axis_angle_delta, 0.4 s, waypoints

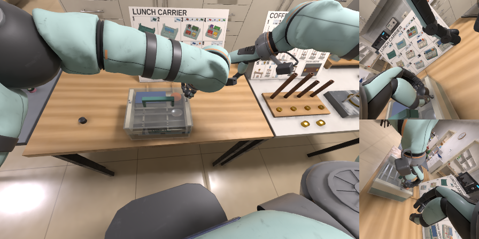R 451 -281 212, 0 0 -100, 67 74 0, 13, tips 12 26 104, 18 52 105, 3 52 105. L 476 -165 149, -1 1 -100, -100 -6 0, 19, tips 13 -23 104, 18 -55 105, 4 -54 105. Base. Camera 180 -25 509, 47 -19 -86, -28 -96 6

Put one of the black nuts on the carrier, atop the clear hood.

right position: 0.0 0.0 0.0; rotation: -0.26 -0.07 -0.96 0.1; gripper: 1.2; thumb: 0.0 0.0 0.0; index: 0.0 0.0 0.0; middle: 0.0 0.0 0.0
left position: 0.0 0.0 -1.1; rotation: -0.29 -0.62 -0.73 0.4; gripper: 0.3; thumb: 0.1 -1.1 -0.3; index: -0.1 0.6 -0.2; middle: 0.0 0.6 -0.2
